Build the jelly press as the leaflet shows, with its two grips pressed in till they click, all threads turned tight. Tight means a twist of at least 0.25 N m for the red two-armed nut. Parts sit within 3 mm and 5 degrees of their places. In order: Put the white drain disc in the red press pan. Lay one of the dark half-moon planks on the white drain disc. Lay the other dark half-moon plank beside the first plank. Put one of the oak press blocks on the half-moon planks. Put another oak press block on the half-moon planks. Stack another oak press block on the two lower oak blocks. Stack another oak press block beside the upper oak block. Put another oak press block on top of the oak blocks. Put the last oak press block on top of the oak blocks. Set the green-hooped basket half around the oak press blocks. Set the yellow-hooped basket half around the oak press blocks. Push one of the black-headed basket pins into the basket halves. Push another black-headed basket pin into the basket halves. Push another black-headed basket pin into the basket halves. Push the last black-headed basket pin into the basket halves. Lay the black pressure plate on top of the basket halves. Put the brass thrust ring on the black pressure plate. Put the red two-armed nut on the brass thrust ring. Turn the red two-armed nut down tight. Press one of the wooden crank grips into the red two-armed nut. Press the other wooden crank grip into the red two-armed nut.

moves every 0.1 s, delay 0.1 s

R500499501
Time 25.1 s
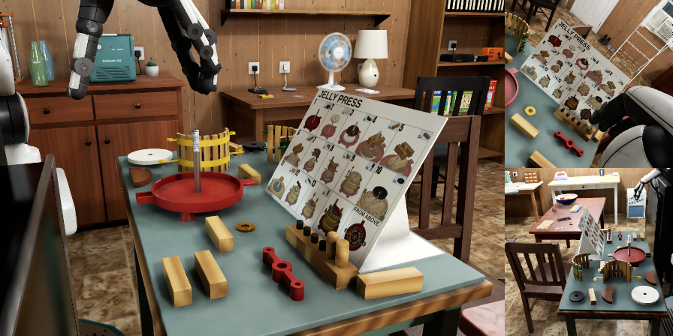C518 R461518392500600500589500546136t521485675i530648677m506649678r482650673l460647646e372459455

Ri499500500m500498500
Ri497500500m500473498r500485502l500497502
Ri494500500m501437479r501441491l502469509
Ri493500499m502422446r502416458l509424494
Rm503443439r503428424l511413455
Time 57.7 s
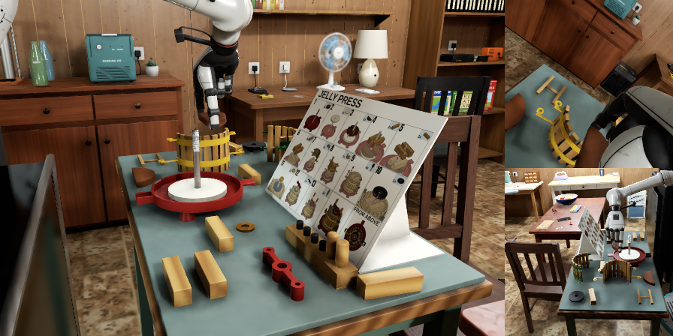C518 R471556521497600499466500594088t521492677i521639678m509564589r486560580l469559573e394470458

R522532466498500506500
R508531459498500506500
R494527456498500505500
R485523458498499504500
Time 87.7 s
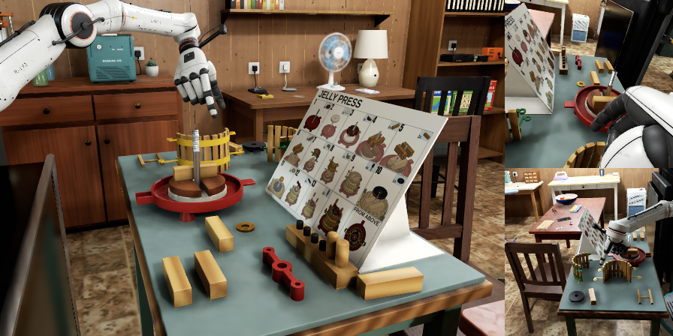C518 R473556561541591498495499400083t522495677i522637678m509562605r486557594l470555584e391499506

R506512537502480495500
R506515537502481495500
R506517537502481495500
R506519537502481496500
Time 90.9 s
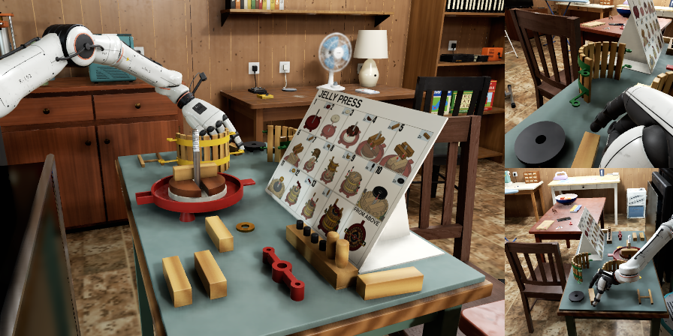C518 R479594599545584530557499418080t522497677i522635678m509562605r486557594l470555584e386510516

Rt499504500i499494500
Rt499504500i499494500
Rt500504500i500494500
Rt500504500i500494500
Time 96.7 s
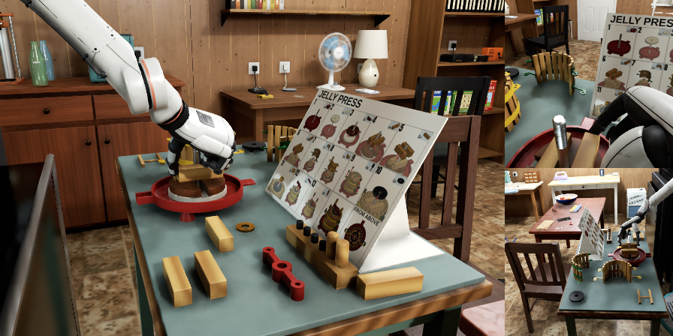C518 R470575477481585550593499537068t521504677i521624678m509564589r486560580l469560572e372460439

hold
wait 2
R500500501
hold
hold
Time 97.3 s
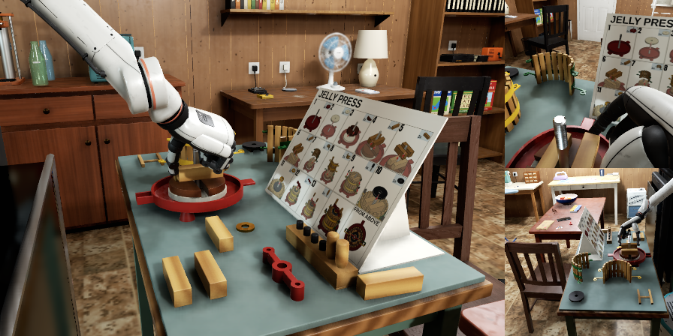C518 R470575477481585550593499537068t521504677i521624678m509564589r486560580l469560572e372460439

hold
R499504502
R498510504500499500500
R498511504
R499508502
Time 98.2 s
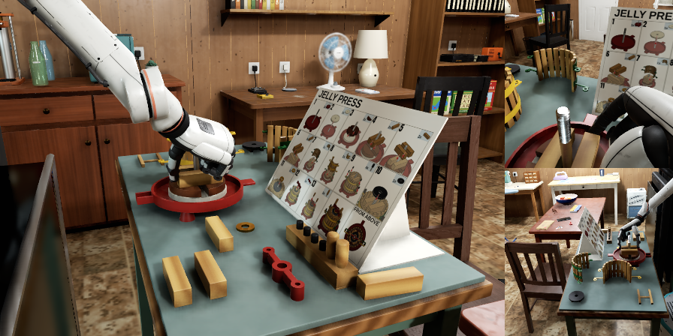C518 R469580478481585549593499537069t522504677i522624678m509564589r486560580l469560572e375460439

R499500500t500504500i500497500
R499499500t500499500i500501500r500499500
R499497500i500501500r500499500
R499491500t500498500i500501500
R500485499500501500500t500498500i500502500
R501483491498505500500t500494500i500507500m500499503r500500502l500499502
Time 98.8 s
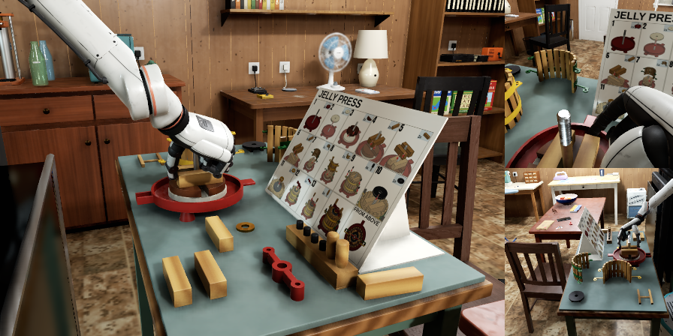C518 R469577479481585550593499537072t521502677i522626678m509564589r486560580l469560572e374460439

R501486482496510500500t500492500i500511500m500499508r500499502l500500504
R501491475495514500500t500495500m500497511r500498508l500498505
R501496472494517500500m500498510r500499506l501497508
R502498471493517500500t500501500m500500508r500499504
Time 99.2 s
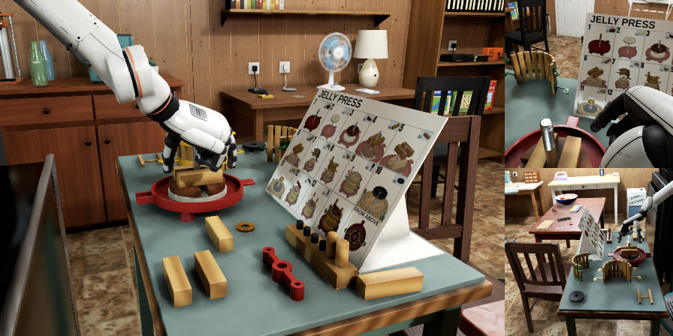C518 R470572470489587547598501521083t521494677i521637678m509561598r486558585l469558577e364458440

R502498472493517500500m500501505r500500503l500500504
R503498472493517501500r500500503l501500503
R503499471492517501500r500500503
R503501471492517501500m500500501r500500503
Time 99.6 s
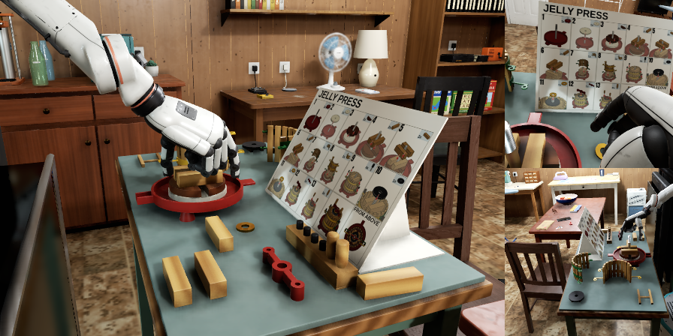C518 R472572457500591541600502495083t521495677i521637678m509562605r486558590l469556583e355457441

R503501472493517501500r499500503l500499501
R503501476493515501500l500499501
R502503479494513502500r500500502
R502503480494512502500
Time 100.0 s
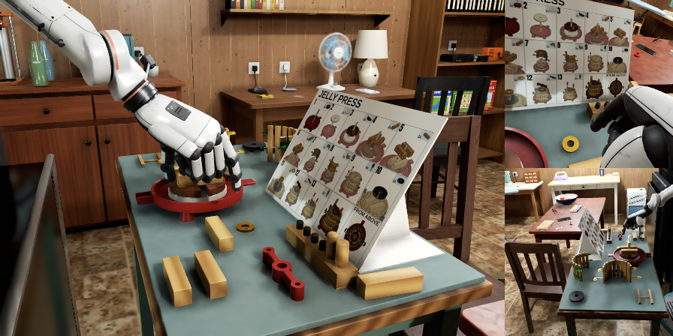C518 R474572445507595532596502471083t521495677i521637678m509562605r486557593l469555585e350457442

R503504480495511502500
R503504481495511502500
R502504481495511502500
R503504480495511502500
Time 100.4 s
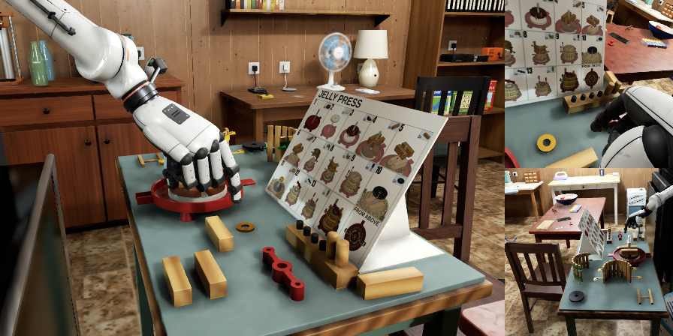C518 R476574437509596525589503455083t521495677i521637678m509562605r486557594l470555585e350457442

R503506479495512502500
R504507478495513503500
R504508475495515504500
R505510472494517504500
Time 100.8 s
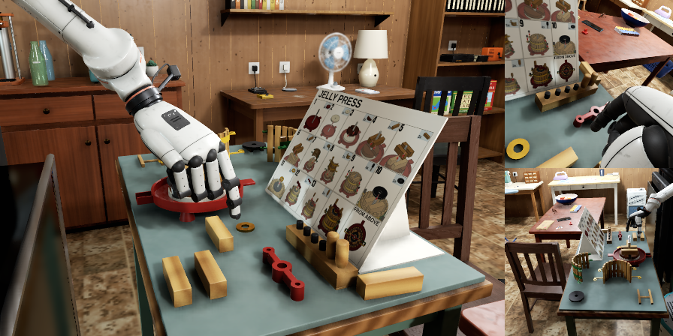C518 R477576428510598518579503439083t521495677i521637678m509562605r486557594l470555585e354457442

R506510471493517504500
R505511470494518505500
R505512471494518505500
R505512472494517505500
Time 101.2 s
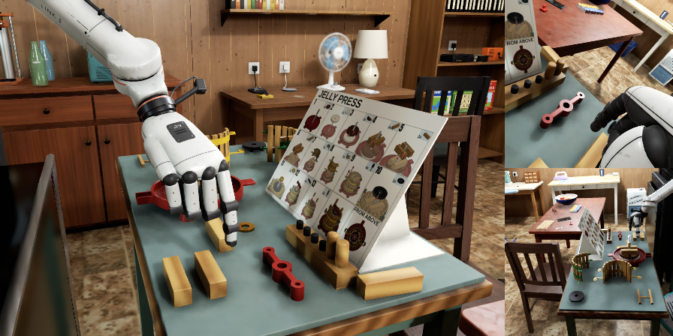C518 R479581415507599509560503420083t521495677i521637678m509562605r486557594l470555585e364458441

R505511474494516505500
R504510477495514504500
R503508483496511503500
R502505488497507502500
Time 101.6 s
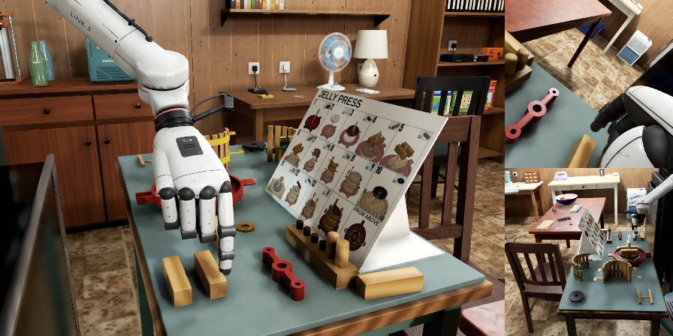C518 R481586404502600502541501409083t521495677i521637678m509562605r486557594l470555585e377461439

R501502495498503501500
hold
R499499500
hold
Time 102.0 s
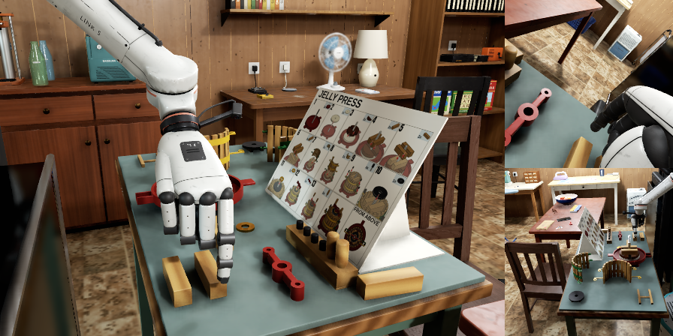C518 R482587402500600500537500407083t521495677i521637678m509562605r486557594l470555585e381462439

hold
R499501500
R499508500
R498515500
R498517500
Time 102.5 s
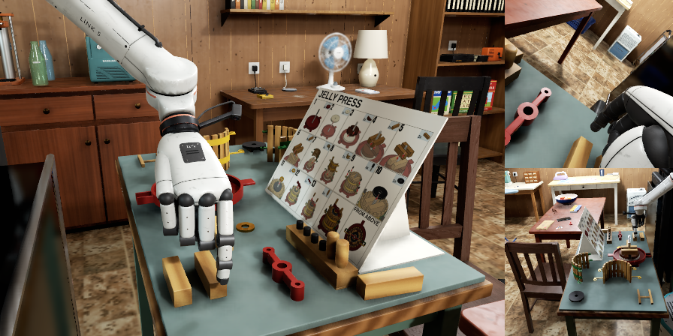C518 R482588402500600500537500407083t521495677i521637678m509562605r486557594l470555585e381462439

R499513500
R499507500
hold
hold
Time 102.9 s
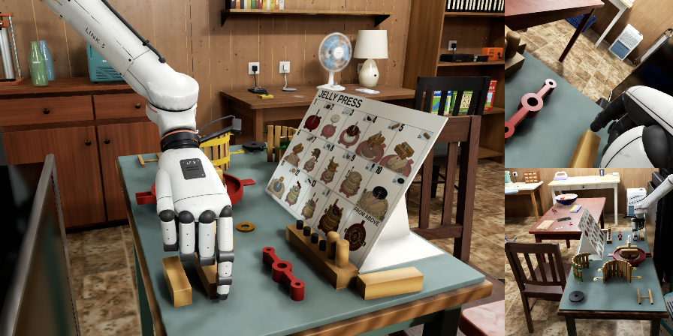C518 R481594402500600500537500407083t521495677i521637678m509562605r486557594l470555585e385464439

hold
Rt500505500i500494500
hold
Rt500505500i500495500
Rt500505500i500495500
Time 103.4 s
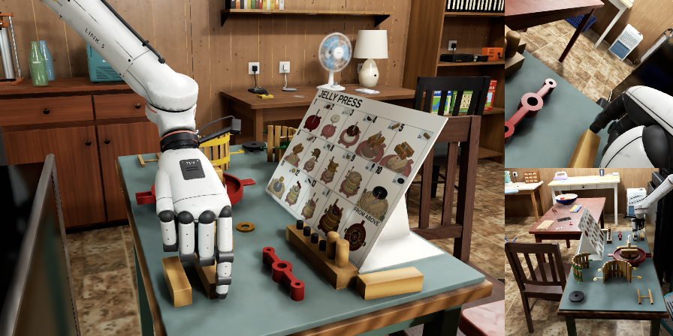C518 R481594402500600500537500407076t522499677i522632678m509562605r486557594l470555585e385464439

Rt500505500i500495500
Rt500505500i500495500
Rt500505500i500495500
Rt500503500
Rt500509501i500490501m500500496r500500497l501501497
Rt500515501i500485501m500499495r500500496l501501496
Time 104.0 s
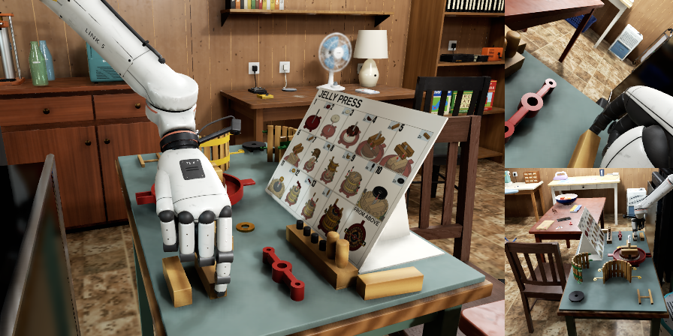C518 R481594402500600500537500407068t522505676i522627678m509562605r486557594l470555585e385464439

Rt500516500i501485500r500500496
Rt500516500i501484500m500500495r500500496l501501496
Rm500500495r500500496
Ri501485500r500500496l501501497
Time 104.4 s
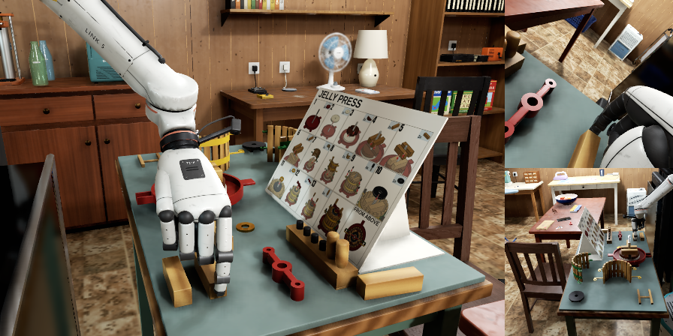C518 R481594402500600500537500407066t521506677i521625678m509561599r486557588l470557580e385464439

Rt501516500m500500496r499501496l500501497
R500495500m500500496r499501496l500501497
R500488500
R498480506m500501496r500501496l500501497
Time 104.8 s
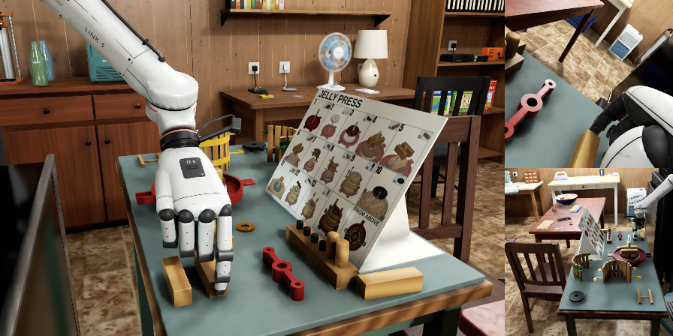C518 R481593402500600500537500407066t521506677i522625678m509561593r486558583l470558576e384463439

R495476514
R493471524
R491467531m500502498r499502499l500501498
R490464536
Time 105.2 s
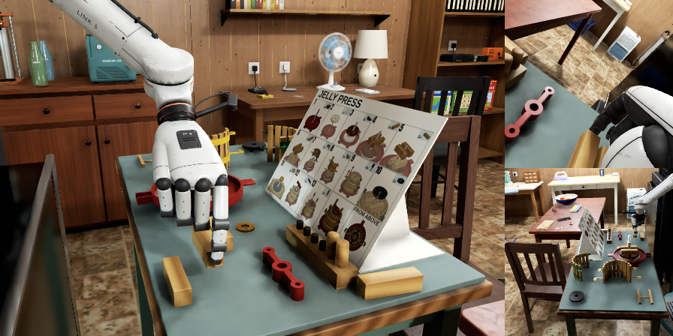C518 R479582409501600499537499407067t521506677i522625678m509563590r486559580l469559573e377461441

R489465538
R489468540
R488470543
R488474545
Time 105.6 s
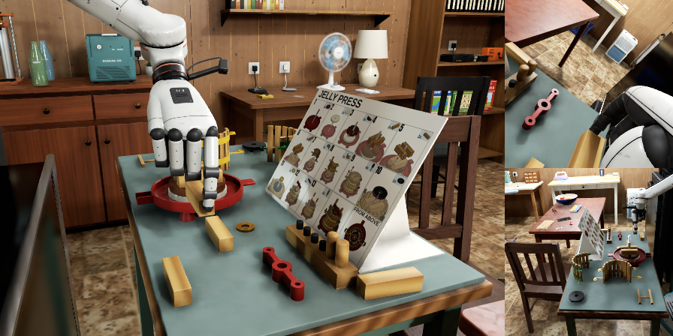C518 R475567426502600499537498407068t521506677i522625678m509564589r485560580l469560572e365458443

R487478547
R487484549
R487490549
R486496550
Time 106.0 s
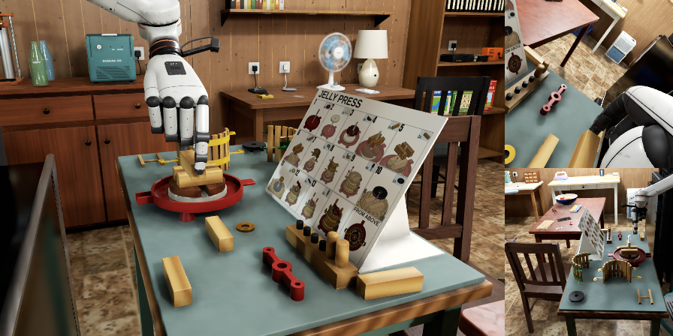C518 R469558446502600499537498407068t521506677i522625678m509564589r485560580l469560572e360457445

R486502551
R487509549
R488514545
R489516540
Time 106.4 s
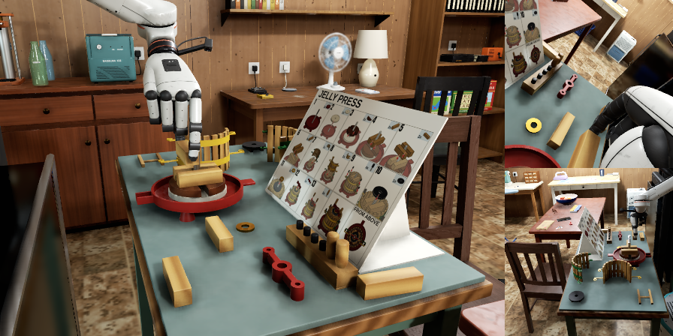C518 R463560468501600499537498407068t521506677i522625678m509564589r485560580l469560572e362458448

R491514533
R493511524502499501500
R495508517
R497504509
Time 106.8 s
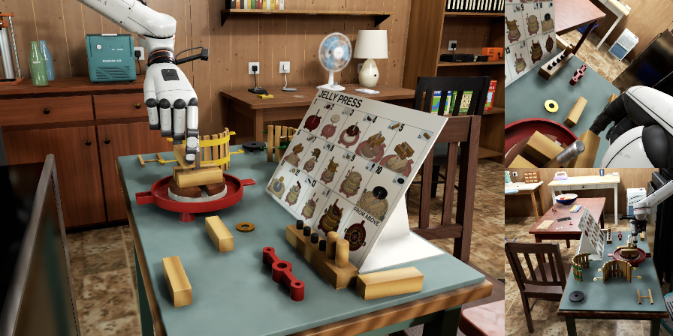C518 R459566481501600499538499407068t521506677i522625678m509564589r485560580l469560572e366459453

R499502503
hold
hold
hold
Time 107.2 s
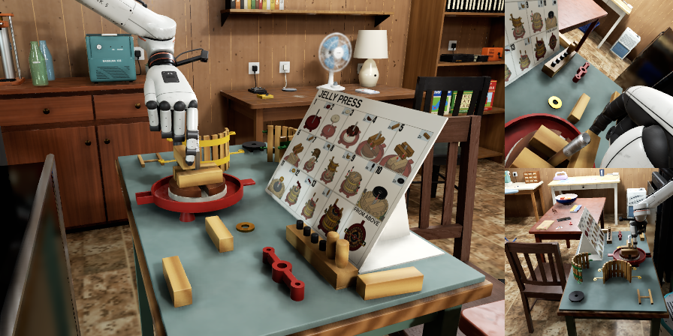C518 R459567483500600500538500407068t521506677i522625678m509564589r485560580l469560572e367459454

R502505501
R504510502500500501500
R504510501
R502507500
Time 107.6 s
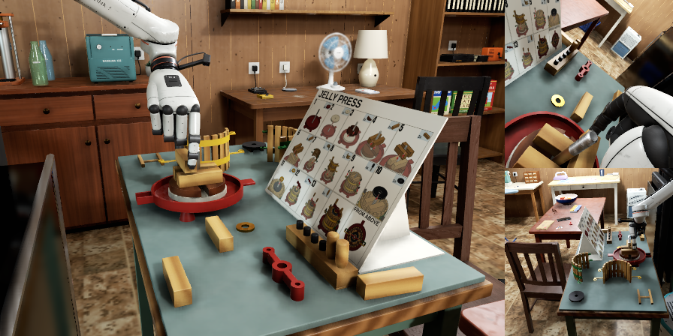C518 R460570483499600500538500407068t521506677i522625678m509564589r485560580l469560572e369460455

R500504499
hold
hold
hold
Rt501508500i500492500
